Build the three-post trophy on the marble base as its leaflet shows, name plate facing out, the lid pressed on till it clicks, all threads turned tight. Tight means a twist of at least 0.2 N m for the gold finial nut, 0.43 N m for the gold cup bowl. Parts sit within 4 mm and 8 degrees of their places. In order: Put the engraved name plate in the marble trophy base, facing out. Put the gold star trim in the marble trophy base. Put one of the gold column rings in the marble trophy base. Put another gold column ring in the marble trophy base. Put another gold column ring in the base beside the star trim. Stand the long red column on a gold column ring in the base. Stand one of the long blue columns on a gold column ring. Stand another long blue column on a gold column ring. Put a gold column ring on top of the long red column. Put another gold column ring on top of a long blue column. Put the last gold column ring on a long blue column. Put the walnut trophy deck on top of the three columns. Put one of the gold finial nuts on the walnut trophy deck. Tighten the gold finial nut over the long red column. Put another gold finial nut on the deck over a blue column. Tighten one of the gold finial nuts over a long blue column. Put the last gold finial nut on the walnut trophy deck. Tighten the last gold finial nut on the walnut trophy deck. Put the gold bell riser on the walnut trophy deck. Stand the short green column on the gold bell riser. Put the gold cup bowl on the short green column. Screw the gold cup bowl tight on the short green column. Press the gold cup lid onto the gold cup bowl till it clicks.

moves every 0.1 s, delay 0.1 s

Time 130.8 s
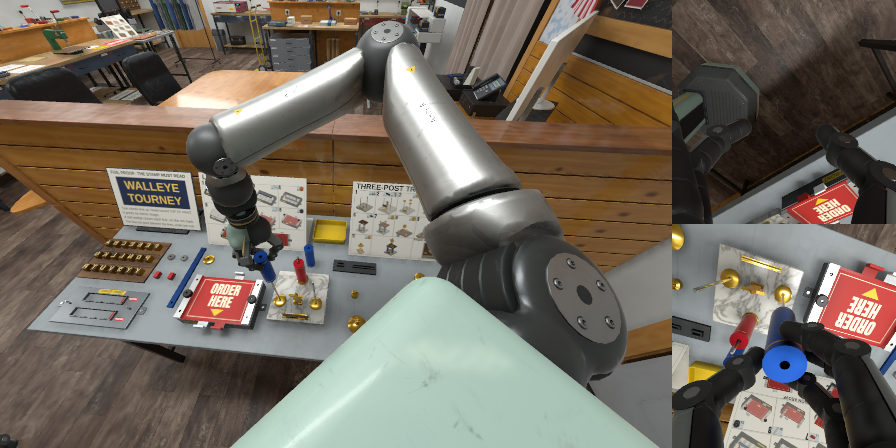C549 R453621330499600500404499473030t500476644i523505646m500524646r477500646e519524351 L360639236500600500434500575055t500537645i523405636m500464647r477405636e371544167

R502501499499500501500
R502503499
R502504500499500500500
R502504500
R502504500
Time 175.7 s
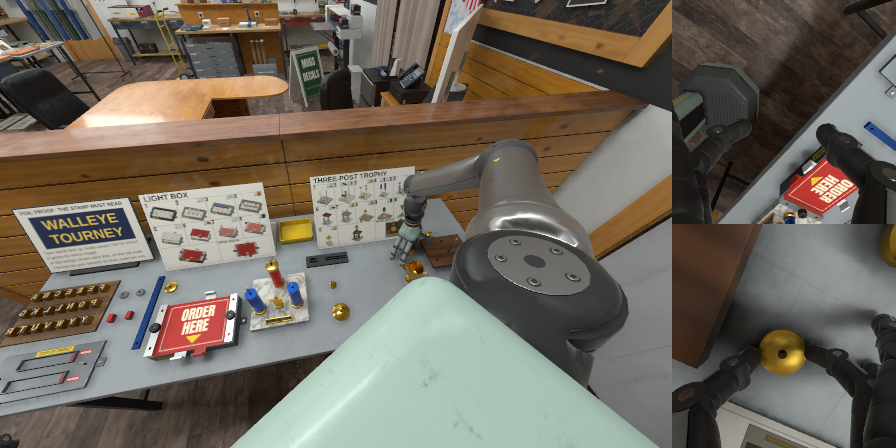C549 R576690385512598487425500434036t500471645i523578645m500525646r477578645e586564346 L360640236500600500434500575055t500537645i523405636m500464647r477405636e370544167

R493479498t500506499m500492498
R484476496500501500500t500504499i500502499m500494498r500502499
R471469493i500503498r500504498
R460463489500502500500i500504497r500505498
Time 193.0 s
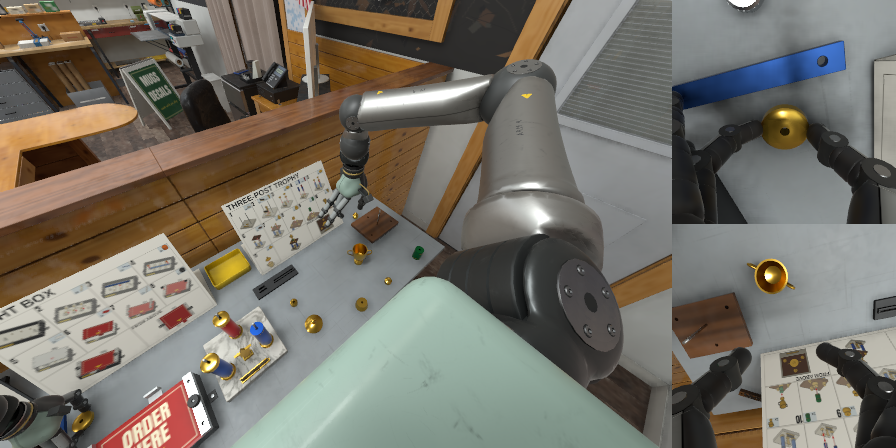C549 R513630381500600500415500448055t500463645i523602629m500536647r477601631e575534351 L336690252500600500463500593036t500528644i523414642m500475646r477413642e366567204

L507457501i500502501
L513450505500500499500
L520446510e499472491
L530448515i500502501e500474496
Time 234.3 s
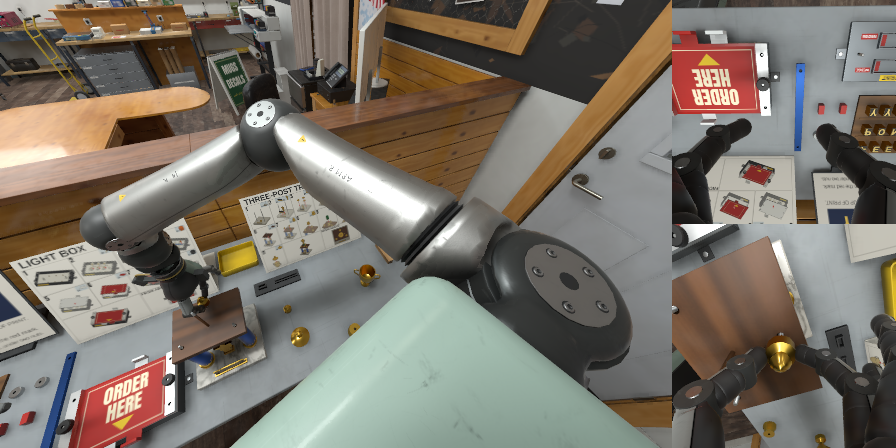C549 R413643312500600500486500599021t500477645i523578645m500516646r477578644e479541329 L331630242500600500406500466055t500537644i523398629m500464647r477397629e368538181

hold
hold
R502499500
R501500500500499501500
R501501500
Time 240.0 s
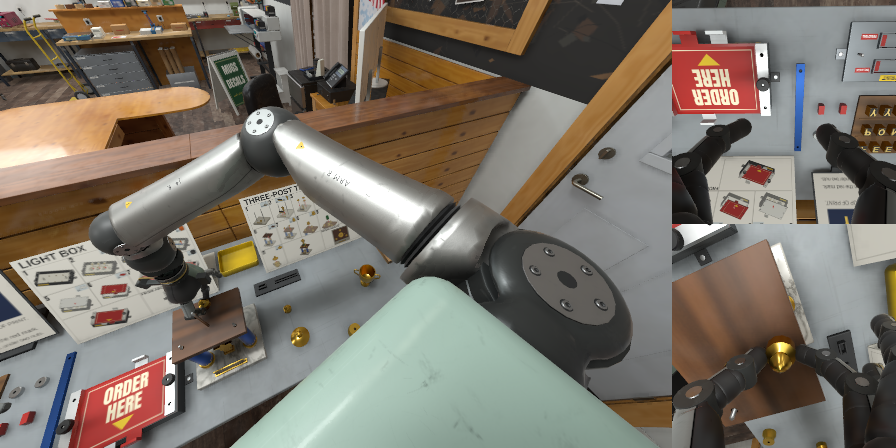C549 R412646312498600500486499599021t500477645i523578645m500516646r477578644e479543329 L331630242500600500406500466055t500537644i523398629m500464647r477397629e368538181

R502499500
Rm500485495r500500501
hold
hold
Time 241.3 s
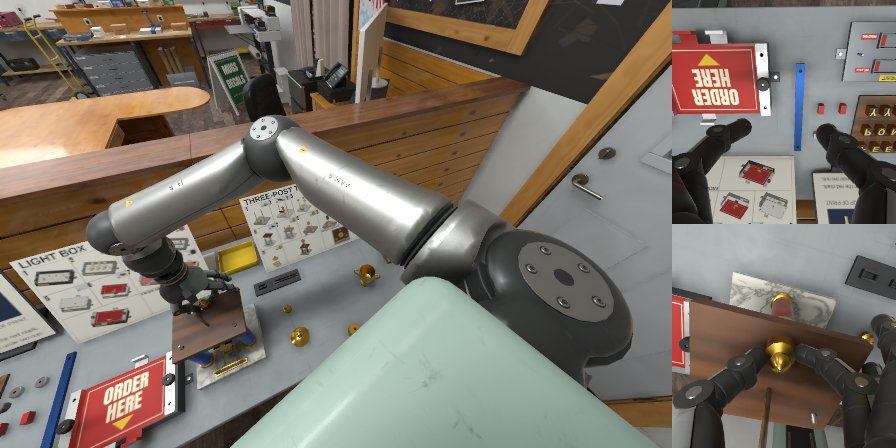C549 R413646312500600501579500561021t500477645i523578645m500516647r477578645e479546330 L331630242500600500406500466055t500537645i523398629m500464647r477397629e368537181

R503499499500555499500e496500496
R502500499500554499500e496499496
R502500499500551500500
R503499499500532500500e499504499
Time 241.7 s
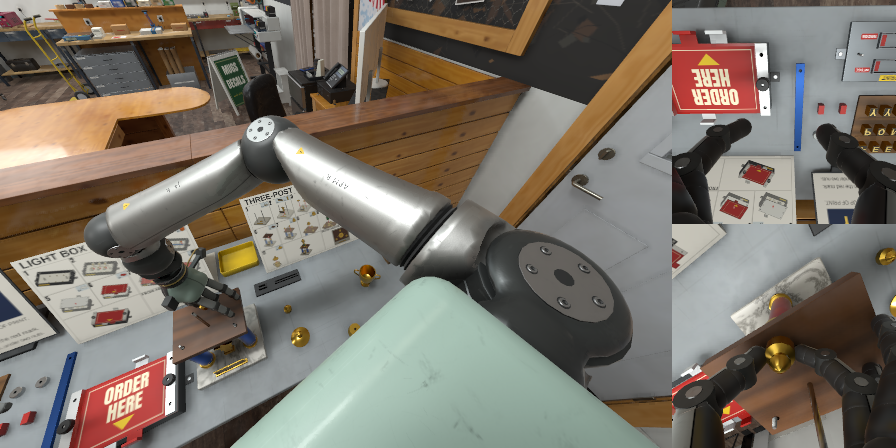C549 R413646312501600501599499484021t500477645i523578645m500515647r477578645e478546329 L331631242500600500406500466055t500537644i523398629m500464647r477397629e368537182

R503499500
hold
hold
R503499500501495500500t500506498m500493497
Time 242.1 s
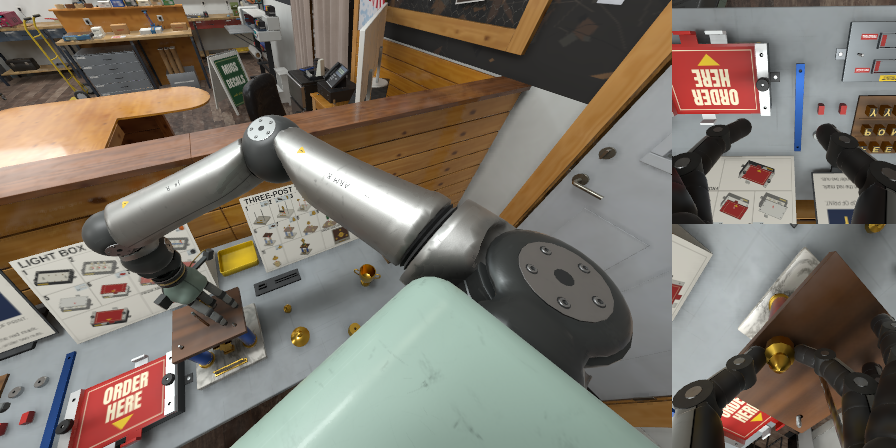C549 R413645311501600500594499467021t500476645i523578645m500515646r477578645e478546329 L331630242500600500406500466055t500537644i523398629m500464647r477397629e368537181

R503499500500487500500t500501500m500499500
R502500501500471500500t500499500m500501500
R502500501500457501500
R502499499499451501500t500499500m500501500
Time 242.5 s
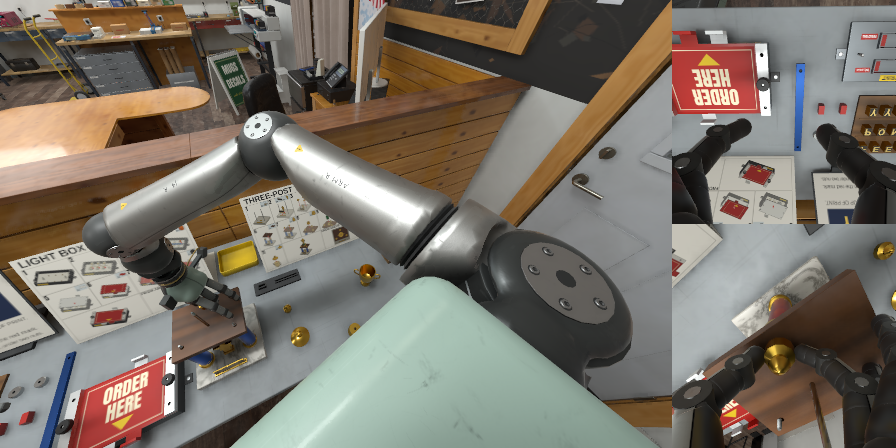C549 R413646312501600501600499506025t500474645i523578645m500517647r477578645e478543328 L331630242500600500406500466055t500537645i523398629m500464647r477397629e368537181

R501499500499450501500m500501500
R500499500499449501500t500497500m500503500
R501499500499449501500
R501499500500449501500t500498500
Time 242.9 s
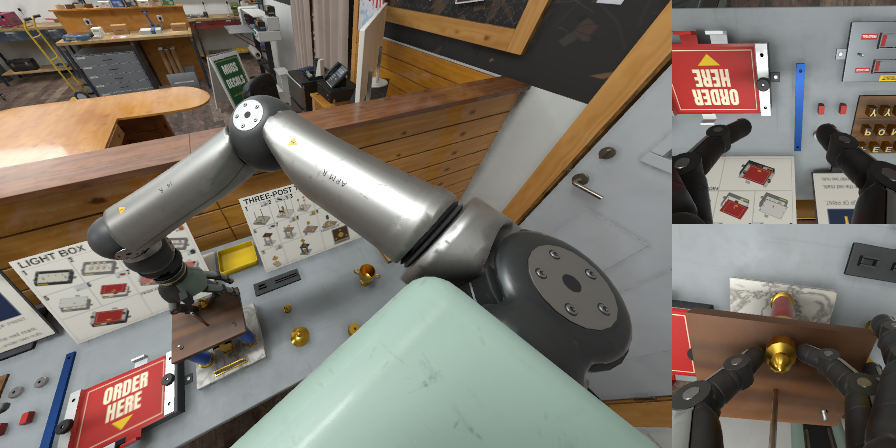C549 R413646312500600500567500574029t500473645i523578645m500519647r477578645e477537326 L331630242500600500406500466055t500537644i523398629m500464647r477397629e368537181

R501498501500450501500t500500499i500506497m500502500r500506497e495492492
R501498500500450500500t500502500i500513493m500504500r500514492
R501499500500453500500t500503500i500513493r500514492
R502499500500472501500i500513492r500513491
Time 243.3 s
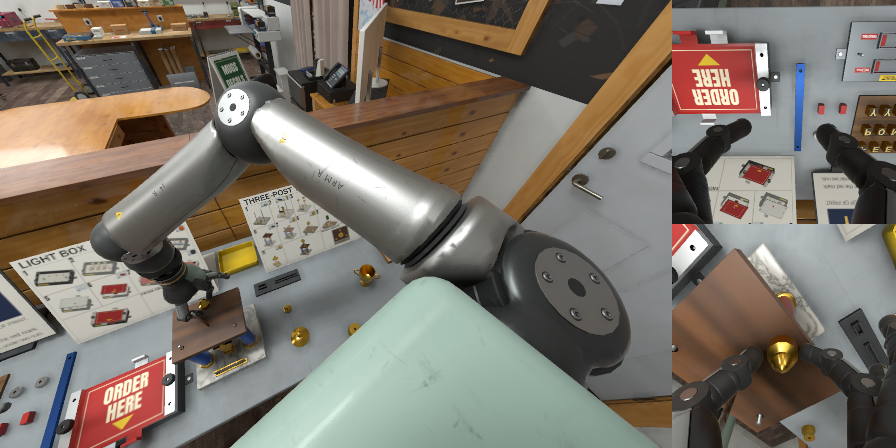C549 R413646312500600500507500600031t500473645i523586641m500522647r477586641e476534323 L331630242500600500406500466055t500537645i523398629m500464647r477397629e368537181

R502499500499490500500i500511493r500512491
R502499501500499500500i500509493r500510493
Ri500507494r500507495
Rr500504497
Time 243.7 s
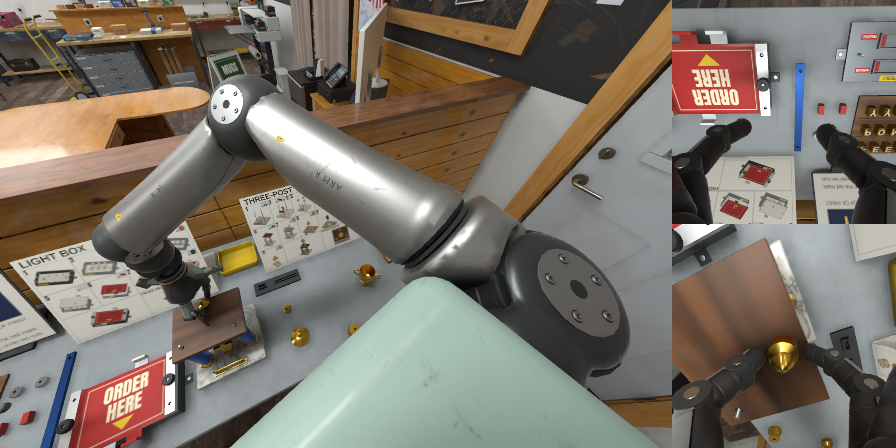C549 R413646312500600500490500600031t500475645i523598633m500523647r477601631e475531322 L331630242500600500406500466055t500537644i523398629m500464647r477397629e368537182

Rt500503500i500504496m500498500
Rt500506500m500494500
hold
Rt500503500m500494500
Rt500502499m500498499
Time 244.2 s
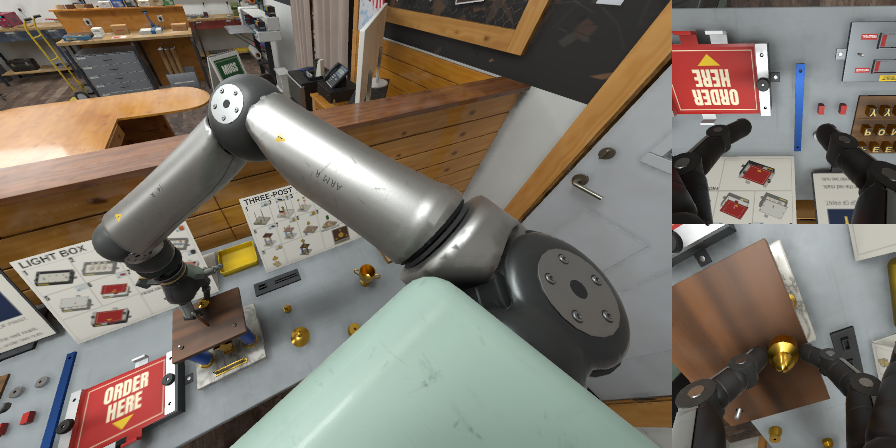C549 R413646312500600500490500600024t500478646i523598634m500519647r477603629e475531322 L331630242500600500406500466055t500537645i523398629m500464647r477397629e368538182

Rt500506498i500504497m500492497r500499501
Rt500510496i500501500m500486494r500495504
Rt500513495i500497503m500483493r500492506
R501499500500504500500t500512496i500493505m500484494
R501499500500522500500i500493506r500494505
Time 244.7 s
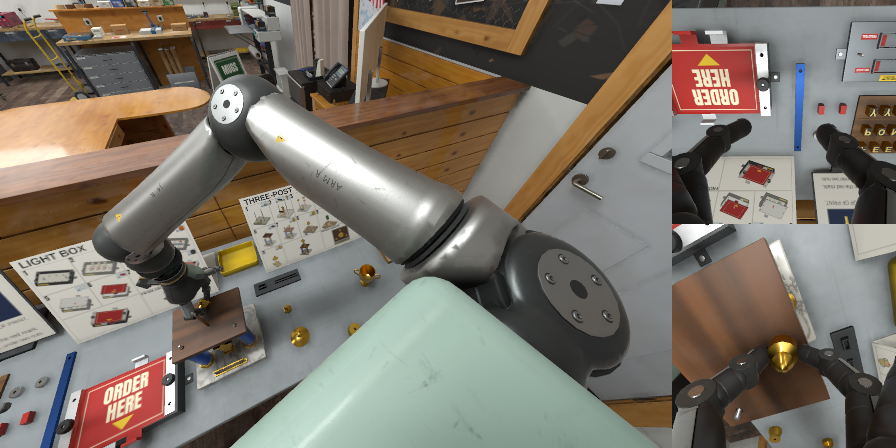C549 R413646312500600500493500600021t500479645i523595635m500518646r477595635e475532322 L331630242500600500406500466055t500537644i523398629m500464647r477397629e368537182

R501499500500542500500i500493505r500493504
R501499500500552500500i500493504r500493504
R501499500500554500500i500494504r500493504
R501499500500553500500i500496503r500493504
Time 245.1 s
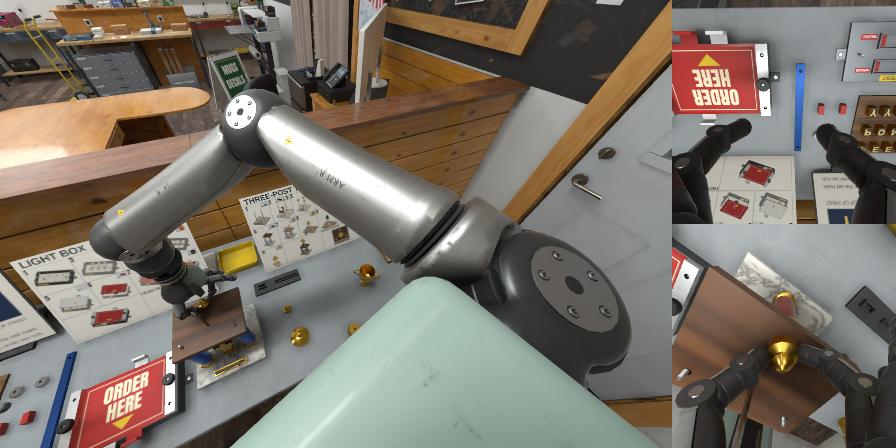C549 R412646312500600499559500581021t500479645i523587641m500518646r477588640e477538326 L331630242500600500406500466055t500537645i523398629m500464647r477397629e368537182

R501499500500553500500i500495503r500493504
R502499500500554500500i500498501r500493504
R502499501500554499500i500502499r500494503
R502499501500554499500i500501499
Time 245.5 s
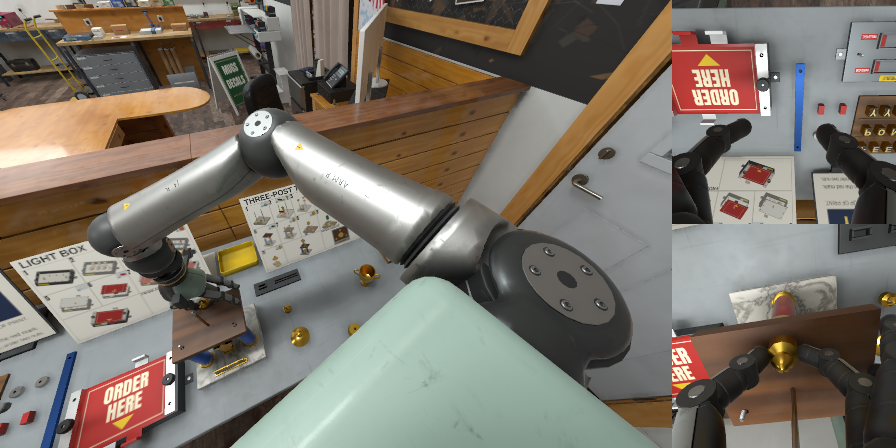C549 R412646312500600499599500513021t500479645i523585643m500518646r477580644e478545330 L331630242500600500406500466055t500537644i523398629m500464647r477397629e368538182

R502499501500549499500e499505500
R503499501500531500500i500500499
R503499501501510500500i500498501
R503499501i500496502
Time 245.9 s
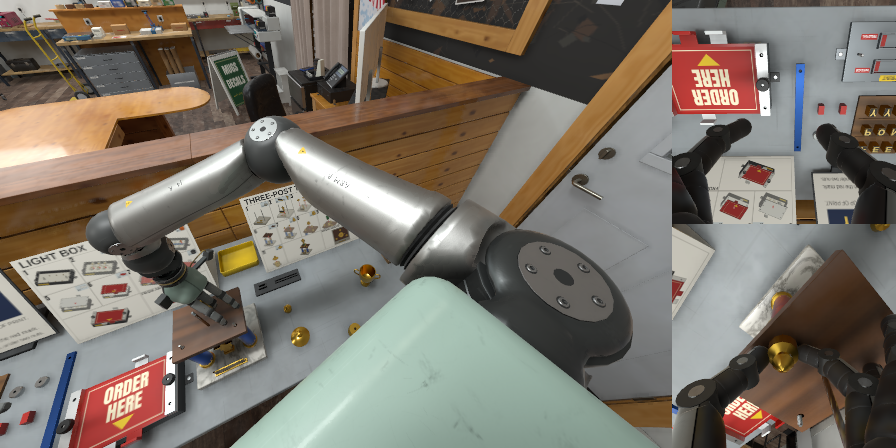C549 R412646312499600499594500467021t500479645i523585642m500518646r477578645e479547330 L331630242500600500406500466055t500537645i523398629m500464647r477397629e368537182

hold
Rt500509497i500498501m500488496
R503499501500495500500t500503499i500501499m500496499
R503499501500488500500t500499500i500503498m500501500
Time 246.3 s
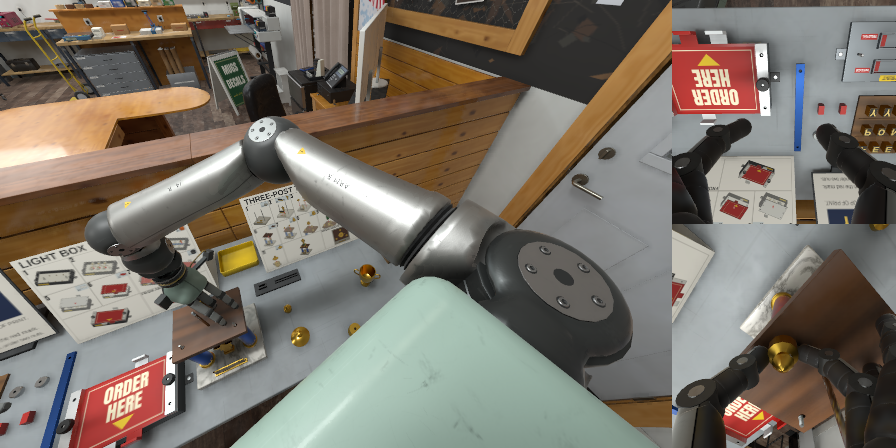C549 R412646312500600500595500469022t500479645i523581644m500519647r477578645e479546330 L331630242500600500406500466055t500537645i523398629m500464647r477397629e368537182

R503499501500472500500
R503499500500457500500t500499500i500502499
R502499499500451501500t500499500m500501500
R502499499500449501500t500498500m500503500
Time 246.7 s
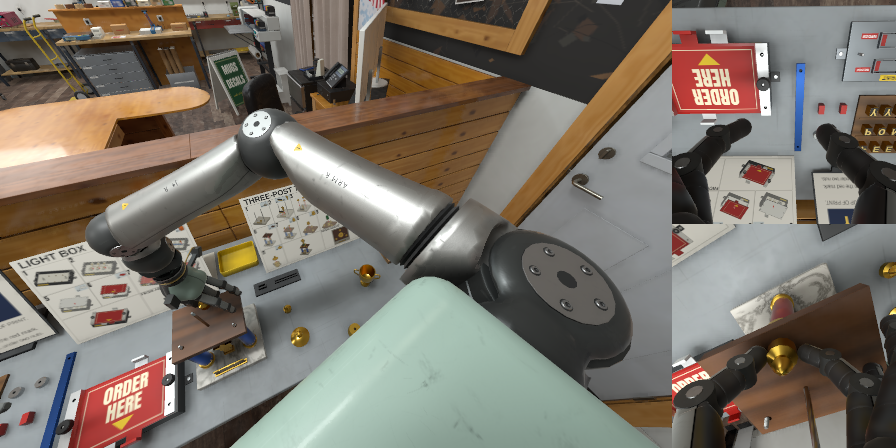C549 R412646312500600500599500516025t500477645i523584642m500520647r477578645e478543328 L331630242500600500406500466055t500537644i523398629m500464647r477397629e368537181

R502499500500450501500t500498500
R502499500500450500500
R501499500500450500500
R501499500500450501500i500506497m500501500r500508496e496493493
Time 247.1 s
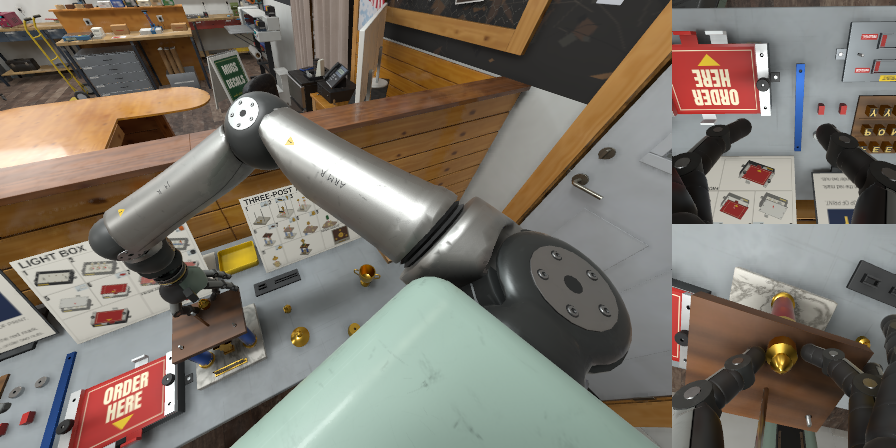C549 R412646312500600500560500580030t500475645i523584642m500522647r477578645e476537326 L331630242500600500406500466055t500537644i523398629m500464647r477397629e368537181

R501499501500450501500i500511493r500514492e499501499
R501499500500454500500i500513491r500514492
R502499500500471500500i500511492r500513491
R502499499500489500500i500508493r500511492
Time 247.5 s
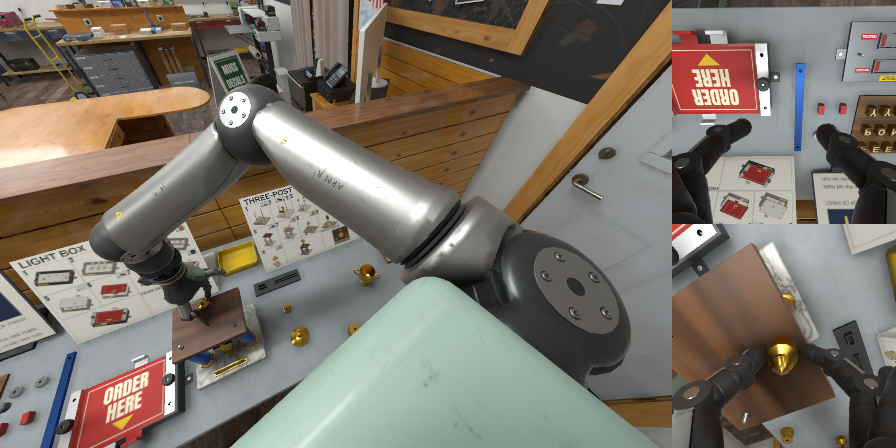C549 R412646312500600500492500600031t500475645i523597634m500523647r477592637e475534323 L331630242500600500406500466055t500537644i523398629m500464647r477397629e368537181

Ri500505496r500509493
Ri500502498
Rt500503500i500503497m500498500r500504497
Rt500506500m500495500
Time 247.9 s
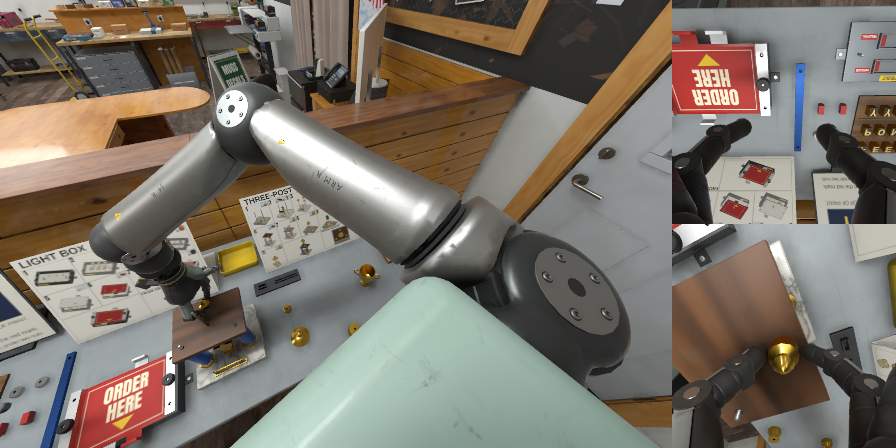C549 R412646312500600500490500599031t500475645i523600631m500523647r477601630e475534323 L331630242500600500406500466055t500537644i523398629m500464647r477397629e368538182

hold
Rt500506500m500495500
Rt500502499m500498499
Rt500506498i500502498m500492497r500498501
Rt500510496i500499501m500486495r500495504
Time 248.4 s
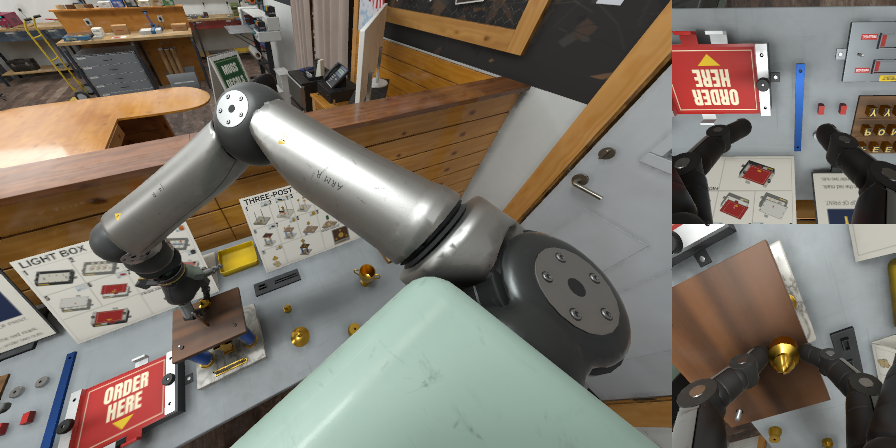C549 R412646312500600500490500600024t500478646i523599632m500519647r477602630e475534323 L331630242500600500406500466055t500537644i523398629m500464647r477397629e368538182

Rt500512496i500496504m500483494r500494505
R502499501500504501500t500512496i500494505r500494505
R502498501500523501500i500494505r500494505
R502498500500543500500i500494504r500494505
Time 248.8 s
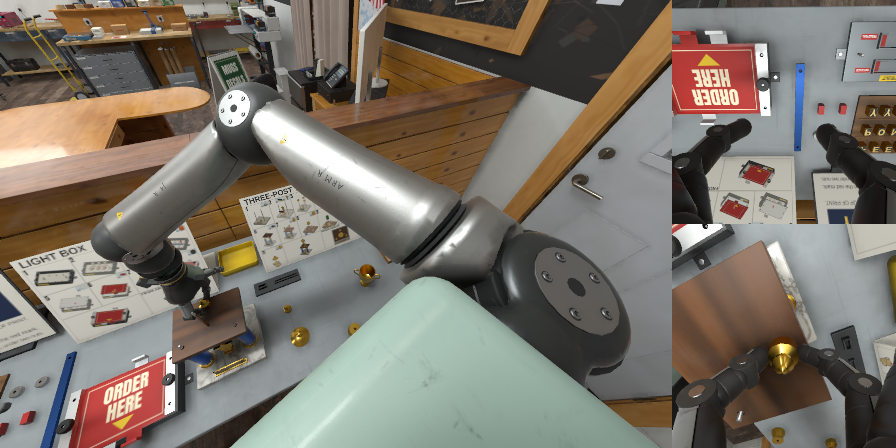C549 R412646312500600500497500600021t500479645i523594636m500518646r477596634e476534324 L331630242500600500406500466055t500537645i523398629m500464647r477397629e368538182

R502498500499551500500r500493505
R502498500499552500500
R502499500500552499500
R502499500500553499500i500503498r500496502
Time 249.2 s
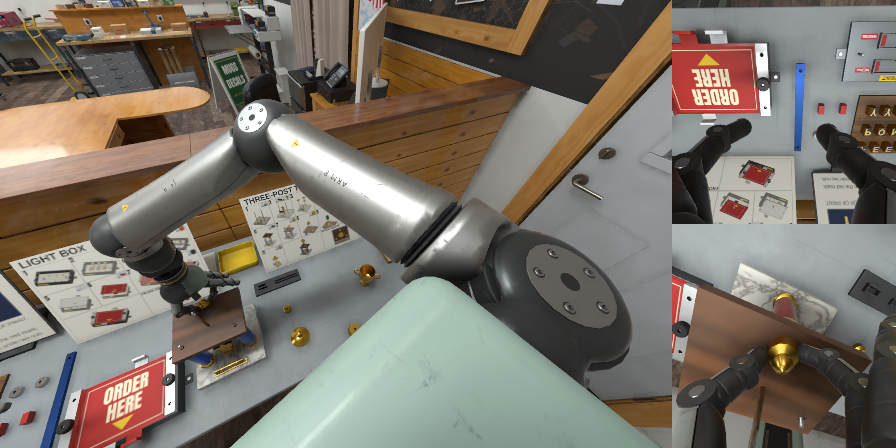C549 R412646312500600499574501567021t500479645i523585643m500518646r477589640e478542328 L331630242500600500406500466055t500537645i523398629m500464647r477397629e368537181

R503498500500553499500r500496502
R503498500500553500500r500496502
R502499499500553500500r500495502e499507499
R502499499500548499500e496499496
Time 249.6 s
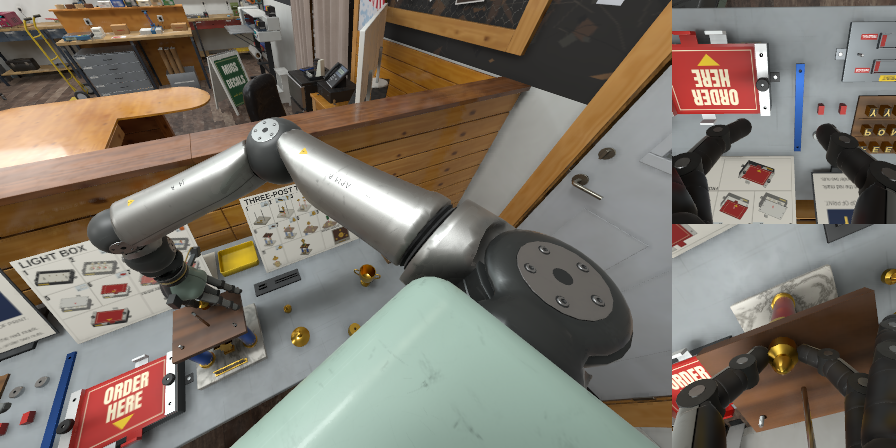C549 R413646312499600499600501502021t500479645i523585643m500518646r477585642e479547330 L331631242500600500406500466055t500537644i523398629m500464647r477397629e368538182

R502498499500530499500r500495502
R502498499500511500500r500496502
hold
hold
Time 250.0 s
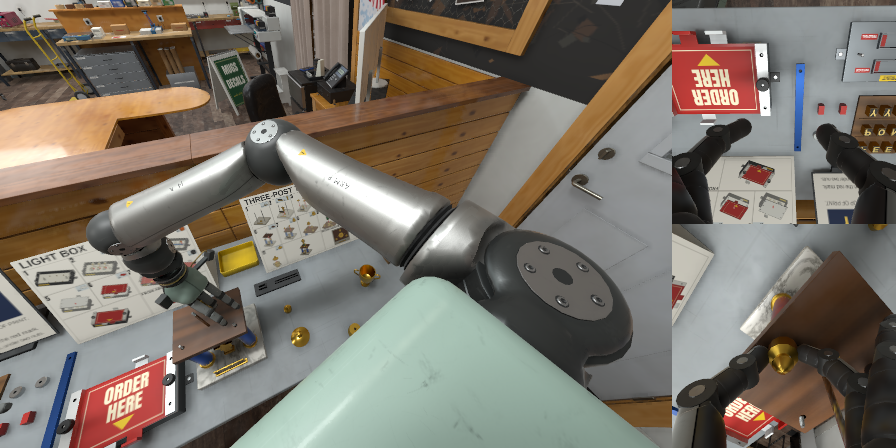C549 R413646312500600500594500466021t500479645i523585642m500518646r477579644e479548330 L331631242500600500406500466055t500537645i523398629m500464647r477397629e368538182

hold
hold
R503499500500495500500t500506498i500502499m500492497
R503499500500487500500t500501500i500501500m500499500
R502498500500472500500t500499500m500501500
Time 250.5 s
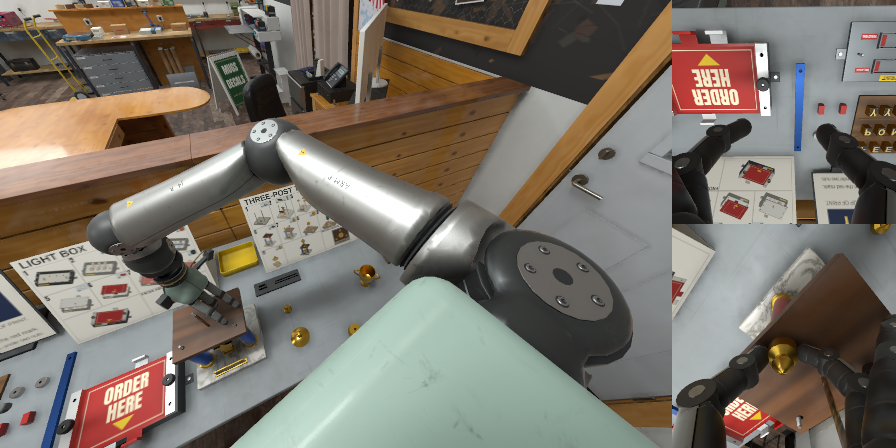C549 R413646312500600500596500471022t500479645i523585642m500518646r477578645e479547330 L331631242500600500406500466055t500537644i523398629m500464647r477397629e368538181

R502499500500458501500
R502499500500451501500t500499500i500499500m500501500
R502499500500449501500i500500501m500501500r500502499
R502499500500450501500t500497500m500503500r500503498
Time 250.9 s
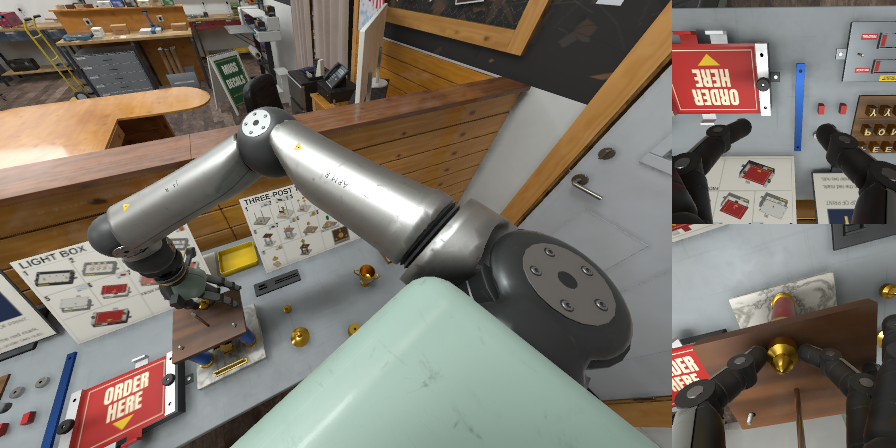C549 R412646312500600499590501543026t500476646i523585642m500520647r477578645e478541328 L331631242500600500406500466055t500537644i523398629m500464647r477397629e368538181

R502499501500449501500t500497499
R501499501501449501500i500502499r500502499
R501499500501450501500t500499500i500507495r500510495e495492491
R501499499500450500500t500501500i500509494m500501500r500512493
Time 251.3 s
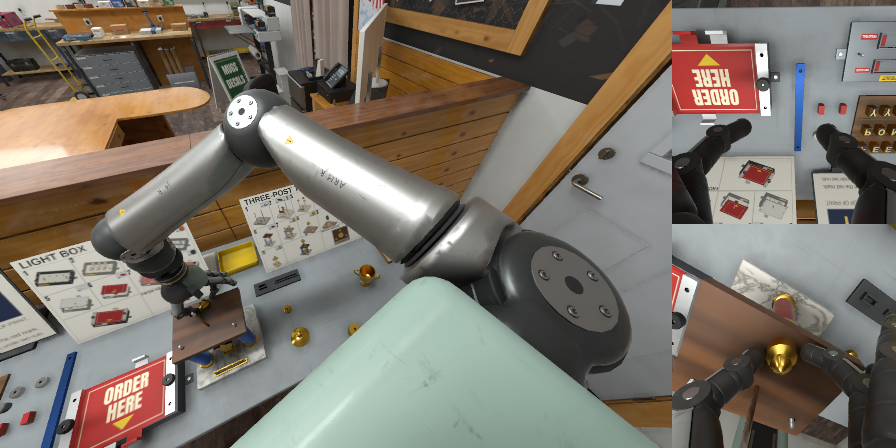C549 R412646312499600500535500594031t500474645i523587641m500522647r477582643e476535325 L331631242500600500406500466055t500537645i523398629m500464647r477397629e368538182

R501499500500453500500t500501500i500513490r500513492
R502499500500471500500i500511491r500512492
R502499500500490500500i500508493r500509493
R502499500i500507494r500507494
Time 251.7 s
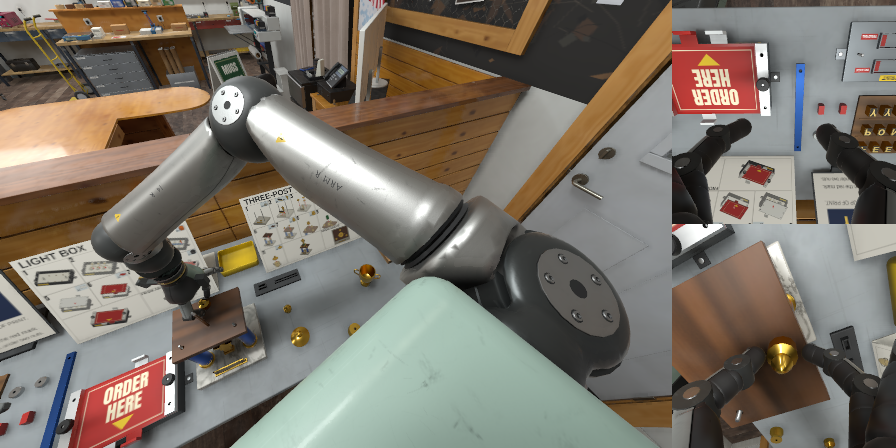C549 R412646312500600500490500600031t500475645i523597634m500523647r477597634e475532322 L331630242500600500406500466055t500537645i523398629m500464647r477397629e368537182

Ri500505495r500505496
Rt500502500i500504496m500498500
Rt500506500m500495500
Rm500495500
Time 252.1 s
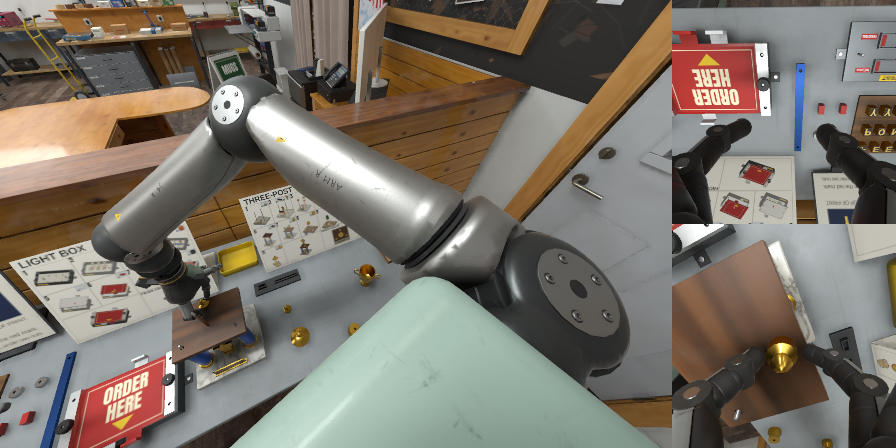C549 R412646312500600500490500600028t500476645i523602629m500521647r477603629e475532322 L331630242500600500406500466055t500537645i523398629m500464647r477397629e368537181

Rt500503500m500495500
Rt500500499m500495500
Rt500505498i500499501m500494498r500499501
Rt500509497i500496503m500488495r500496503
Rt500513496i500494505m500484493r500493506
R502499500500504500500i500494505r500494505
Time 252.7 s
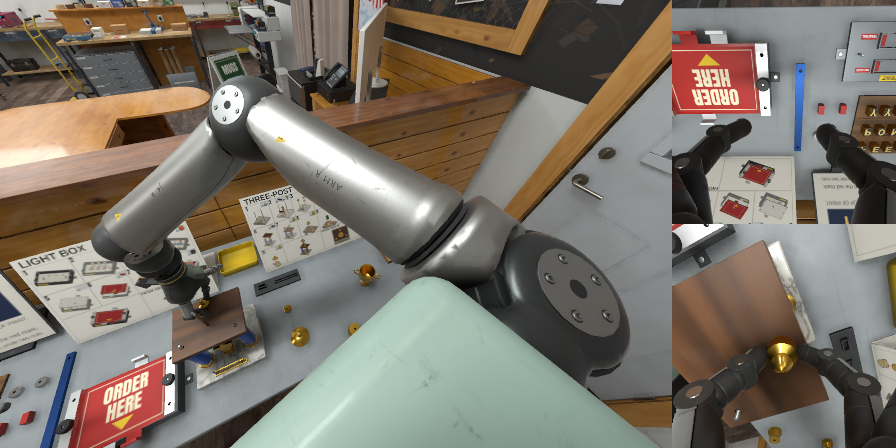C549 R412646312500600500490500600022t500478645i523601630m500517647r477601630e475532322 L331630242500600500406500466055t500537644i523398629m500464647r477397629e368537182

R502499500500522500500t500513496i500494505r500494505
R502499500500542500500i500494505r500494505
R503499500500551500500t500512496i500493505r500493505
R503499500500553500500i500493504
